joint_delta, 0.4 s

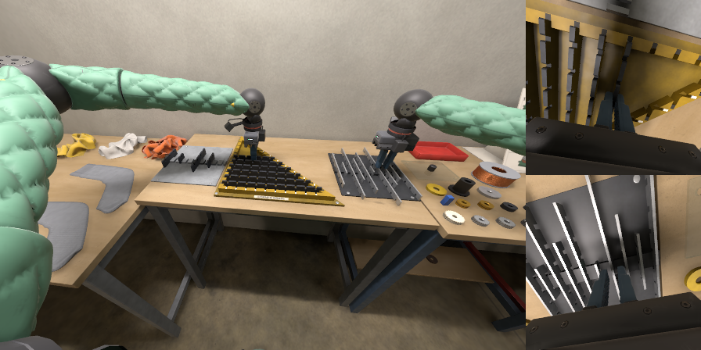R joints 99 64 -94 112 95 -92 48, 710 -368 41, 0 -1 -100, -1 -100 1, 16. L joints 109 38 -108 109 -79 79 -22, 731 108 29, 0 0 -100, 100 0 0, 6. Torso joints 489. Base. Head 6 39. Camera 147 7 415, 77 9 -63, 11 -99 0

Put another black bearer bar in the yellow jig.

L500500500500500501500511 B500500500
